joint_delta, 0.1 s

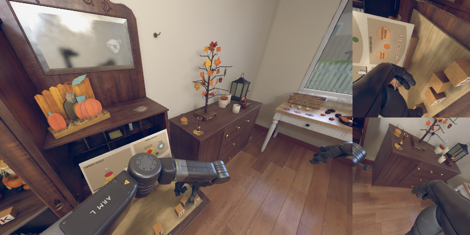R joints 56 111 -29 126 106 -68 18, 314 -400 413, 0 0 -100, 99 14 0, 96, tips 15 -12 123, 21 106 124, 4 106 125, -13 107 122, -28 104 102. L joints 79 -14 -109 56 73 -115 102, 407 -5 100, -51 39 -77, -70 -70 11, 44, tips 15 -18 124, 23 -76 125, 6 -76 126, -10 -40 67, -21 -39 60. Torso joints 304. Base. Camera 99 1 690, 88 6 -47, 7 -100 -1

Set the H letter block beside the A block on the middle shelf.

R499499502501500499502500 L489496493490496502499501t500500500i500500500m500499500r500500500l500500500
